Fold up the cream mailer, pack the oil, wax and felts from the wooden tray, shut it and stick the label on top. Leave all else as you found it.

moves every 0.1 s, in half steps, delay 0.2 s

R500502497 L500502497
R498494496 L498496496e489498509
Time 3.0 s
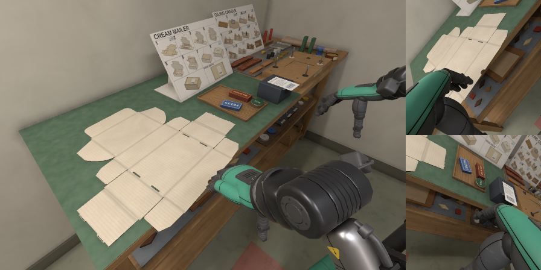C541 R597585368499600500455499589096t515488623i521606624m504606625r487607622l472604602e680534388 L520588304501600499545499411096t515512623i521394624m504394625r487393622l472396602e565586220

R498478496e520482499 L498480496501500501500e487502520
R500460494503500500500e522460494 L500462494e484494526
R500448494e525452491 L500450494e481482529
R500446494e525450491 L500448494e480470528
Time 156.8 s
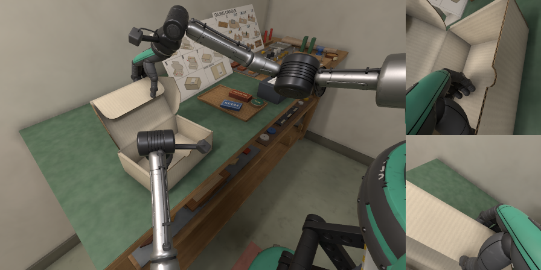C541 R458570392489599491422497562037t515516625i521568624m504569624r487569621l473575609e562556377 L472614352486599499511501401070t513497624i520413625m504412625r488411621l472409608e495589249

R507494496t500498500i500502500m500501500r500501500l500501500
R507498496i500502500m500501500r500502500l500501500
R505496494t500498500i500504501m500504501r500504500l500504500
R505496494t500495500i500509501m500510501r500509500l500508500
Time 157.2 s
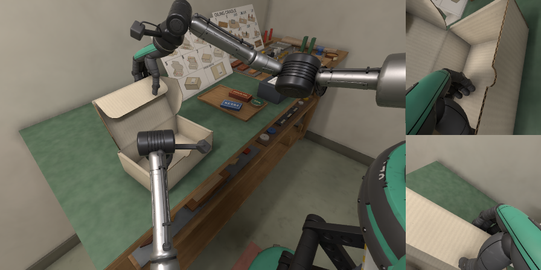C541 R460566390488599491422496563041t515514625i521570624m504570624r487571621l473577609e562556378 L472614352486599499511501401069t513497624i520412625m504412625r488411621l472409608e495589249

R505496494t500499500i500505501m500506501r500505500l500503500
R504496496t500496499i500508500m500508500r500508501l500505500
R504494496t500499499i500505500m500504500r500504501l500502500
R504494496t500495499i500508500m500507500r500507500l500503501e506492508
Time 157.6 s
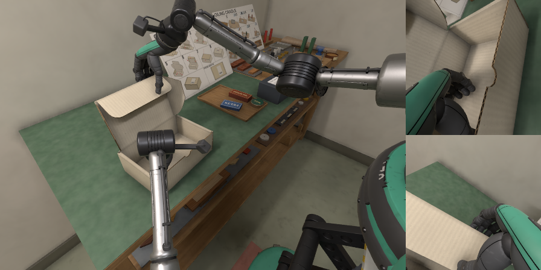C541 R463564388488599491422496563053t515510625i521577625m504578625r487579621l473582609e563557379 L472614352486599499511501401069t513497624i520413625m504412625r488411621l472409608e495589249

R504494496t500499500i500503500m500503500r500503500l500502500
R504494496t499495500i500506500m500506500r500506500l500505499
R504492496t499497501i500503500m500503500r500503500
R504492496t499494500i500506500m500506500r500506500l499505499
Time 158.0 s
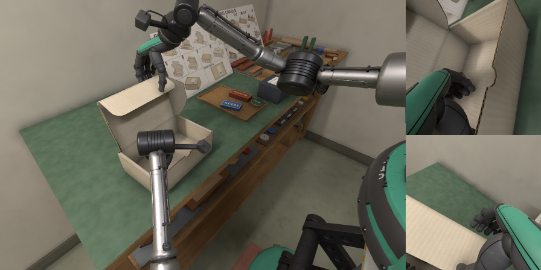C541 R465561386488599491422496563065t515504624i521585625m504585625r487586622l473587609e565556380 L472614352486599499511501401070t513497624i520413625m504412625r488411621l472409608e495589249

R505490494t499497500i500503500m500503500r500503500l500502500
R507486496t500494500i500506500m500506500r500506500l500505498
R507478496l500503499
R507452498
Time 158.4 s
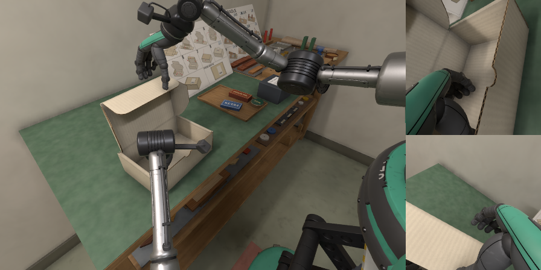C541 R467558385488599491422496563077t515498624i521591625m504591625r487592622l473593608e565555381 L472614352486599499511501401070t513497624i520413625m504412625r488411621l472409608e495589249

R509432503t500501500
R504448504t500504500
Rt500504500
R493506504
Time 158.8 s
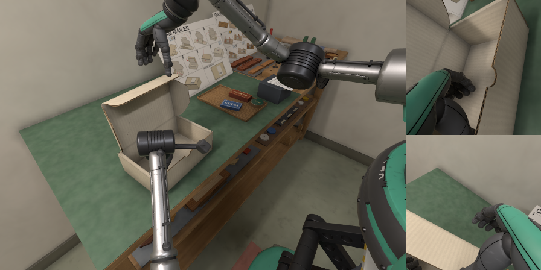C541 R470546384487599491422496563084t515495624i521594625m504594625r487595622l473595607e564551382 L472614352486599499511501401070t513497624i520413625m504412625r488411621l472409608e495589249

hold
R499508507 L497542494
R538514524500502500500 L496532493t502498501i501499501m500499500
R577522547499508499500t500501500r500498500l500499500 L497520494t502499500i501498501m500498500r500498500l500499500
